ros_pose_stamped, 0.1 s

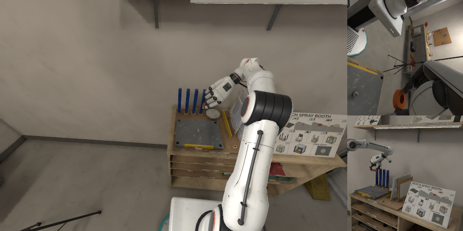R 660 9 317, 30 49 -82, -85 52 0, 26, tips 21 33 177, 22 97 178, 9 64 89, -14 61 80, -31 60 72. Base. Camera 24 165 821, 72 6 -70, 8 -100 0
pose: {position: {x: 0.6601, y: 0.0085, z: 0.3171}, orientation: {x: -0.468, y: 0.831, z: 0.145, w: 0.262}}
gripper: {position: 0.0264}
thumb: {thumb_x: 0.0213, thumb_y: 0.0330, thumb_z: 0.1765}
index: {index_x: 0.0216, index_y: 0.0972, index_z: 0.1781}
middle: {middle_x: 0.0093, middle_y: 0.0640, middle_z: 0.0893}
ring: {ring_x: -0.0142, ring_y: 0.0608, ring_z: 0.0798}
little: {little_x: -0.0311, little_y: 0.0595, little_z: 0.0721}
base: {forward: 0.0000, left: 0.0000, turn_left: 0.000}

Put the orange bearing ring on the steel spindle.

pose: {position: {x: 0.6602, y: 0.0082, z: 0.3170}, orientation: {x: -0.468, y: 0.831, z: 0.146, w: 0.262}}
gripper: {position: 0.0112}
thumb: {thumb_x: 0.0223, thumb_y: 0.0446, thumb_z: 0.1745}
index: {index_x: 0.0229, index_y: 0.0862, index_z: 0.1760}
middle: {middle_x: 0.0093, middle_y: 0.0634, middle_z: 0.0892}
ring: {ring_x: -0.0147, ring_y: 0.0608, ring_z: 0.0797}
little: {little_x: -0.0303, little_y: 0.0591, little_z: 0.0725}
base: {forward: -0.0003, left: 0.0151, turn_left: -0.006}
